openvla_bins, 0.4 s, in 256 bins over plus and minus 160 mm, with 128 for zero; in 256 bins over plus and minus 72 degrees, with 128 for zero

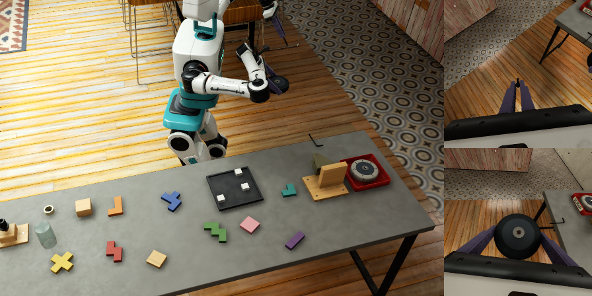R 271 -314 2198, 65 51 56, 6 70 -71, 119. L 322 -606 2382, 48 72 50, -30 67 -68, 12. Base. Camera 2342, 0 -71 -70

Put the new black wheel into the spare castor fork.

128 128 128 128 128 128 218 128 128 128 128 128 128 14 185 128 128
